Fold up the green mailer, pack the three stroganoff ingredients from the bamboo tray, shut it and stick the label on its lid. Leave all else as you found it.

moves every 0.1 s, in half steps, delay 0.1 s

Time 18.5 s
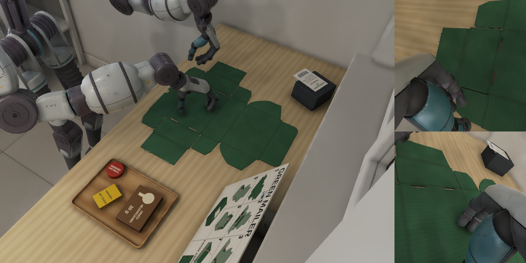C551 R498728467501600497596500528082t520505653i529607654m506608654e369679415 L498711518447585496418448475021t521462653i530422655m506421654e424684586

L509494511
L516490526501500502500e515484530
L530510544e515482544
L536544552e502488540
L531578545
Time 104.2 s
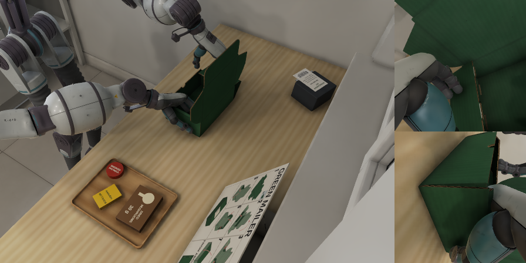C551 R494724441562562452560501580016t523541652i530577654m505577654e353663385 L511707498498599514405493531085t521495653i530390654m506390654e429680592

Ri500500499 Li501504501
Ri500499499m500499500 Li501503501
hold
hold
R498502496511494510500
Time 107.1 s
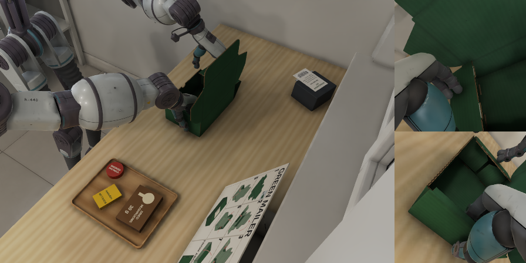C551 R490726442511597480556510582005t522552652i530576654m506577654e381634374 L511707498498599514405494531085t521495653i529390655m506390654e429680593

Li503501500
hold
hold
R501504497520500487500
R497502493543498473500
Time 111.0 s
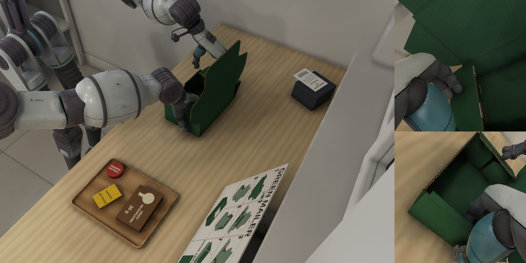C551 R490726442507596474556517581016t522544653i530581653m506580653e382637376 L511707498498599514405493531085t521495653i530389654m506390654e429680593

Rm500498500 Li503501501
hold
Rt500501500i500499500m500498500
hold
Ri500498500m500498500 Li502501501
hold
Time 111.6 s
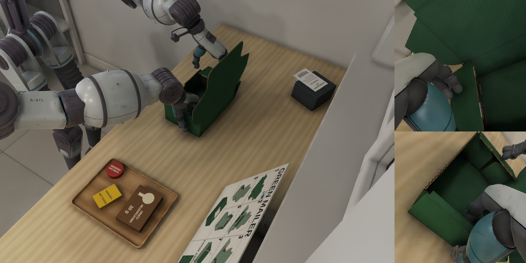C551 R490726442507596474556517581015t522544653i530580653m506578653e382637376 L511707498498599514405494531085t521495653i530389655m506390654e429680593

R501504497499498487500
R499500492496496460500
R494498487490496441500 Li502501501
R497498488481496441500m500498499
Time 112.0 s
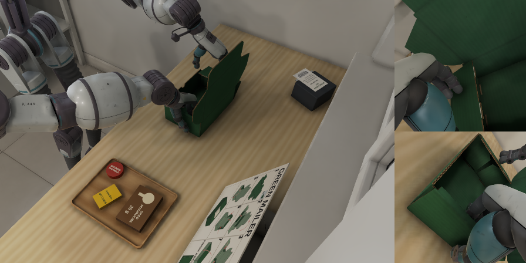C551 R491725441530591472557507582015t522544653i530580654m506579654e372641373 L511707498498599514405494531085t521495653i530390655m506390654e429680593

R507500490472496447500
R514504492468496451500
R511510491467498454500 Li503502500
R508510492477500467500i500498499 Li503502500
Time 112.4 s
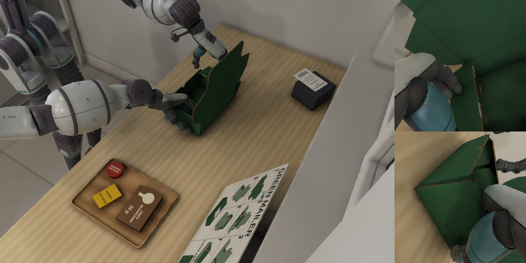C551 R493724439559568457557503582015t522544653i530580654m506578653e357656379 L511707498498599514405494531085t521495653i529390655m506390654e429680593

Rm501498499
R505502496496500495500
R503506497
Rm500497499
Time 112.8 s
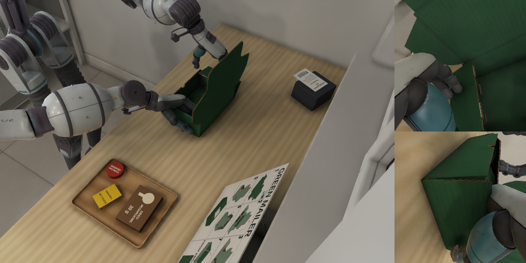C551 R494724439563562454557504582015t522544653i530580653m507578653e354660382 L511707498498599514405493531085t521495653i530389654m506390654e429680593

hold
Rt500499501i499504502m499502501
Rt500502500i499505501m499503501
Rt500503500i500504501
Rt500505500i500502500m500501501
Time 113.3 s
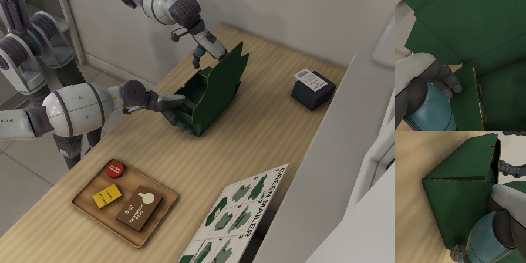C551 R494724439563562454557504582017t522545653i530584654m506581654e354660382 L511707498498599514405493531085t521495653i530389654m506390654e429680593

Rm500501500 Li502502502
Rt500503500m500501500
Rt500504500
Rt500502499i500498500m500499500
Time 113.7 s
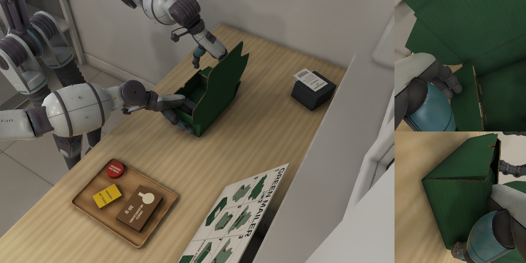C551 R494724439563562454557504582014t522549653i530585654m506582654e354660382 L511707498498599514405494531085t521495653i530389655m506390654e429680593

Rt500506497i500495499m500497499
Rt501510496i500492498m500495499
Rt501511496i500492498 Li503502500
hold
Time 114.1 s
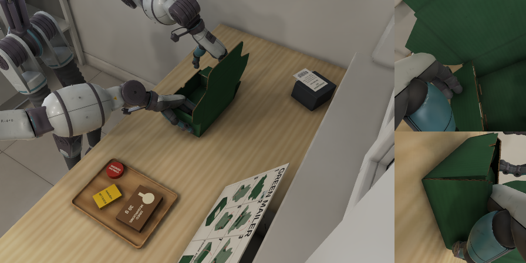C551 R494724438562563453557504582008t522552652i530581654m506580654e354660382 L511707498498599514405494531085t521495653i530390655m506390654e429680593

Ri500496499m500497499
hold
hold
R505520502499498487500i500496499
R504532505499498478500
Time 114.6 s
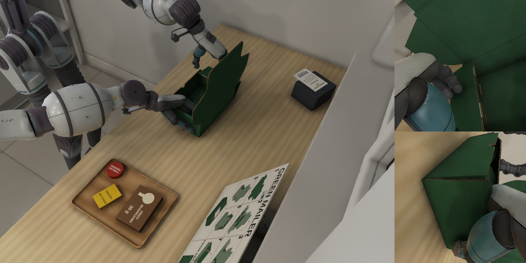C551 R494724438563562453558504582008t522552652i530580653m505579654e353661383 L511707498498599514405494531085t521495653i530389655m506390654e429680593

R500542504500498474500t501511496i500496499
R499552503496498471500
R497558499491496474500 Li502503501
R498568501490496478500
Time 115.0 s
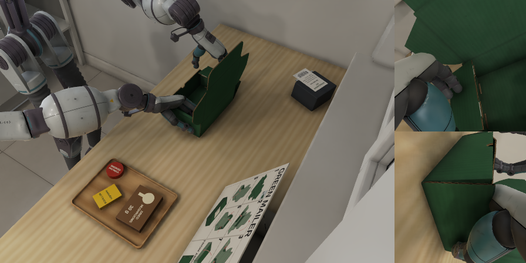C551 R494723439568556453559497581008t524549653i530576652m505577653e349665386 L510707498498599514405493531086t521495653i530388654m506390654e429680593

R509508496501500502500e500500500 L511508495501500502500i502505501
Re503498501
Li502507501
Ri500498500 Li502503500
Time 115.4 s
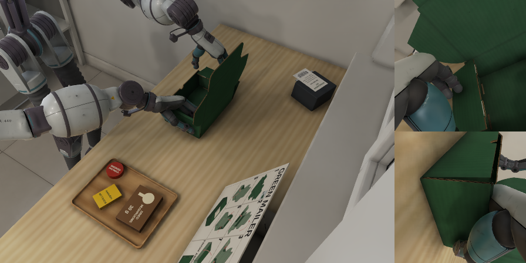C551 R494724437563561452560500580006t519552652i530577653m505578653e352662383 L512708498500599513405496530084t521495653i530392655m506390654e429681593

Rt504511497i500499500 Li502500500
R499504507
Li501498500
Rt502511496i500497499m500497499 L496516500502500505500i500498499
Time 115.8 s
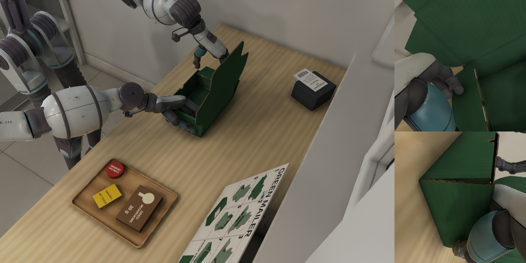C551 R495723437567556451559499581006t522553652i530578653m505579654e350663385 L512707498498599514405494531083t521495653i531393655m506390654e429680593

R499516503 L485534506506502513500i500497499
R497520503 L479552511508502518500i500497500
R497526503 L481560511
R499532503m501496499 L484568509i501502501
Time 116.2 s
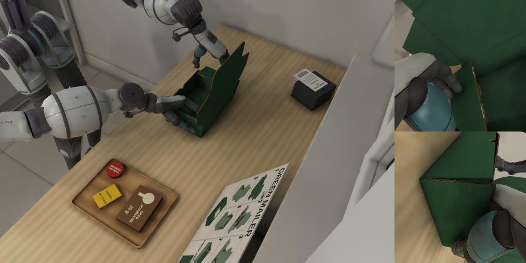C551 R496723437567556451559499580006t523553652i530578653m505579654e350663386 L511707498495599515405491531087t521495653i529386653m506390654e429679592

Rt500510496 L489570509
L495570509i503507502
Rm500496499 L497568508i504509503
L497566508515500524500i504510503
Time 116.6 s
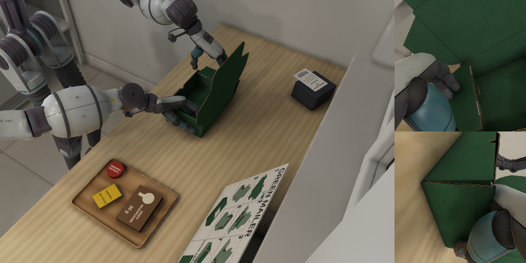C551 R495724438565559452560499580006t518553652i530578653m506579654e352663385 L509709498500599512405497532088t521495653i527383652m506390654e426681595

Li505511503
Li505513503
R503522503489494490500t506513495i500495499m500495498 L502562504514500522500t500502500i505512504m500497500
R505526511473486492500t506518493i500492498m500493498 L499550494507500501500i506513504
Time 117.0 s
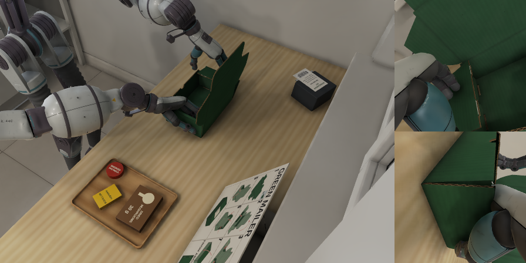C551 R495725438565560452560499580006t517553652i530578653m506579654e352663385 L509709498502599512405499532089t521495653i527383653m506390654e425681595

R503530516461480495500t506519493i500491498 L494538485498498481500i506513503
R502530514466482493500 L494530492490488476500i507512502
R502526510483490490500 L498522501483480481500t501495500i504502500m500502500
R501518508497496493500t505524491 L500516509479476481500t501491501i501501500m500503500
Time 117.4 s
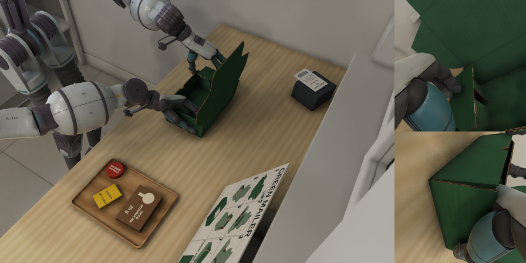C551 R495724439566555448553515584005t519548653i530574653m506573652e359657381 L509711497523597504405521525091t521498653i530388656m506387654e412686599

R501510508503498497500 L496512515478470479500t501490501m500503500e429522496
R501506506499494492500 L484506524483456481500t501490501i499502500m500503500
R497508503497492493500 L471504533488440488500t502491500m500503500
R493510499498492495500i499492497m501497499 L458504534490432491500t502493500i500503500m500503500
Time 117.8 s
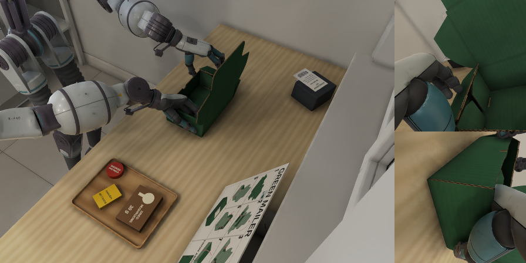C551 R496724439565557450552514584005t519550653i530576653m506574653e359657381 L507712501536593498407536496081t520491654i530389656m506391654e396693593

R489510496498492495500t504521492 L457496536492434491500t502492500i500503500m500503500e424528411
R489512494498492496500t504522492i499489496m500495498 L473466543495450493500t501494500i500503500e469512448
R489514496497490499500 L494442551498472496500t501491499i500507499m500506499e511498500
R491512495497490499500 L516448565499506498500t500490499i500508499m500507500e521482572
